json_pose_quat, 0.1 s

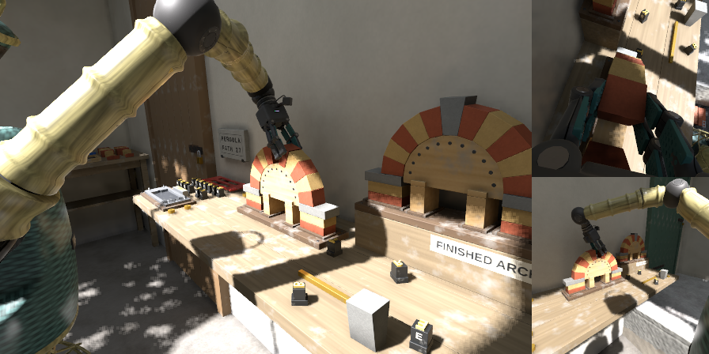R 793 -41 1093, 8 -54 -84, -99 -14 0, 48. Camera 297 -892 1246, 43 87 -23, 89 -46 -7
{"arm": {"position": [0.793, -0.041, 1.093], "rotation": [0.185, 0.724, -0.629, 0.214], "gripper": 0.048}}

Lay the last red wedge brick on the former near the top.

{"arm": {"position": [0.793, -0.042, 1.093], "rotation": [0.186, 0.722, -0.632, 0.213], "gripper": 0.062}}
